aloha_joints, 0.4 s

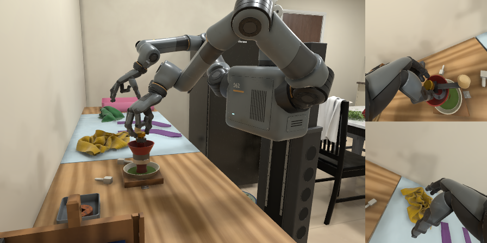R joints 44 136 -45 118 -79 53 -135, 445 -424 1040, 0 0 -100, 87 -50 -1, 96, tips 17 -13 122, 29 107 123, 6 107 125, -13 41 66. L joints 128 29 -106 112 84 -67 120, 500 -119 971, 0 -1 -100, -98 -18 0, 34, tips 17 -21 123, 26 -72 125, 6 -72 124, -13 -40 66. Torso joints 570. Base. Camera 805 707 1204, -48 -85 -22, -87 49 1
[2.231, 0.501, -1.842, 1.950, 1.460, -1.178, 2.091, 0.36, 0.017, -0.021, 0.123, 0.026, -0.072, 0.125, 0.006, -0.072, 0.124, -0.013, -0.040, 0.066, 0.776, 2.373, -0.787, 2.064, -1.371, 0.922, -2.365, 1.00, 0.017, -0.013, 0.122, 0.029, 0.107, 0.123, 0.006, 0.107, 0.125, -0.013, 0.041, 0.066, 0.570, 0.000, 0.000, 0.000]

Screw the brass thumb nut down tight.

[2.220, 0.208, -1.776, 1.520, 1.920, -1.621, 2.591, 0.26, 0.017, -0.026, 0.124, 0.026, -0.067, 0.125, 0.006, -0.065, 0.124, -0.013, -0.041, 0.066, 0.775, 2.372, -0.785, 2.064, -1.371, 0.922, -2.363, 1.00, 0.017, -0.014, 0.122, 0.029, 0.107, 0.124, 0.006, 0.107, 0.125, -0.013, 0.041, 0.066, 0.570, 0.000, 0.000, 0.000]
